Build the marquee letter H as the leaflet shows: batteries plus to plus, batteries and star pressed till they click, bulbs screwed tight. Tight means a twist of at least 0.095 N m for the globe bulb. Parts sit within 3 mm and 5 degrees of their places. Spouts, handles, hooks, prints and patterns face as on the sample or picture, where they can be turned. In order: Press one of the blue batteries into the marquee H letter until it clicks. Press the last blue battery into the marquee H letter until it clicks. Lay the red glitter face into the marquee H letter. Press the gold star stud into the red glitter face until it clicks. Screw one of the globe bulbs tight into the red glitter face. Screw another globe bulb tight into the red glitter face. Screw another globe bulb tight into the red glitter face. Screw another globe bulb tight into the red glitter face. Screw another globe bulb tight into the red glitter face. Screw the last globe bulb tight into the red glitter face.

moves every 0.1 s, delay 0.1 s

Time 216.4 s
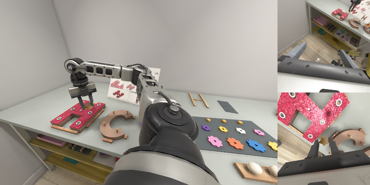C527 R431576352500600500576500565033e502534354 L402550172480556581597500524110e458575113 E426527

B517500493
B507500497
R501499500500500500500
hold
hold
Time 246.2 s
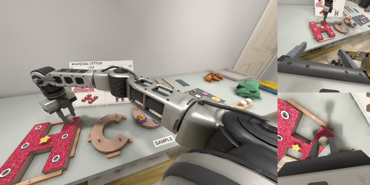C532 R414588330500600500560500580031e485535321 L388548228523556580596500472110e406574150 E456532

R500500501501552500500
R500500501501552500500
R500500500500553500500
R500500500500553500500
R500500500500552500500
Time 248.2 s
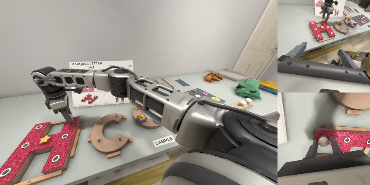C532 R414588330500600499560500420041e485535321 L388548228523556580596500472110e406574150 E456532

R500500500500446500500
R500500500500444500500
R499500500500443500500
R499500500500443500500
R500500500500443500500
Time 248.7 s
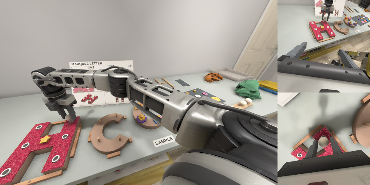C532 R413588330500600500600500507041e485535320 L388548228523556580596500472110e406574150 E456532

R500500500500443500500
R500500501500443500500
R500500500500443500500
R500500500500443500500
R500500500500443500500
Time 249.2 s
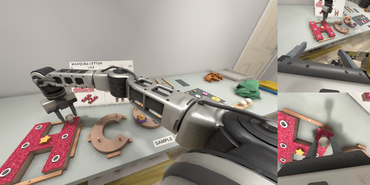C532 R414588330500600500544499590041e485535321 L388548228523556580596500472110e406574150 E456532

R500500500499444500500
R500500500499444500500
R500500500500443500500
R500500500500443500500
R500500500500443500500
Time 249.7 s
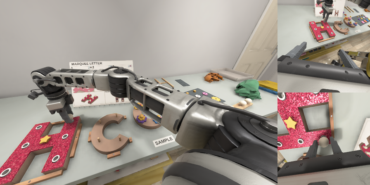C532 R414588330500600500445500583041e485535321 L388548228523556580596500472110e406574150 E456532

R500500500499443500500
R500500500499443500500
R500500500500444500500
R500500499500444500500
R500500500500443500500
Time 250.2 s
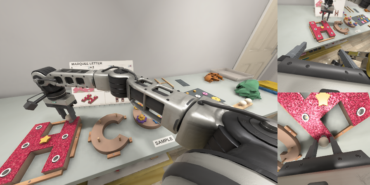C532 R414588330500600500400500505041e485535321 L388548228523556580596500472110e406574150 E456532

R500500500500443500500
R500500500500443500500
R500500500500443500500
R500500500500447500500
R500500500500467500500
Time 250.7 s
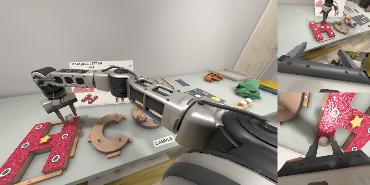C532 R414588330500600500454500411041e485535321 L388548228523556580596500472110e406574150 E456532

R500500500500488500500
hold
R500500500500500500488
hold
hold
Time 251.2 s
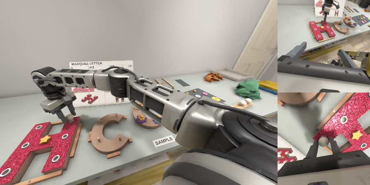C532 R414588330500600500473500404031e485535321 L388548228523556580596500472110e406574150 E456532

hold
R500500500500504499500
R500500500500523499500
R500500500500544500500
R500500500500554500500
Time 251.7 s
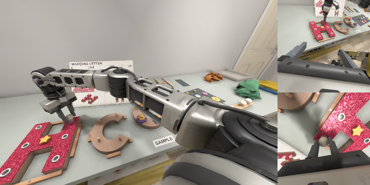C532 R414588330500600499443500418031e485535321 L388548228523556580596500472110e406574150 E456532

R500500500501556500500
R500500500501557500500
R500500500500557500500
R500500500500557500500
R500500500500557500500
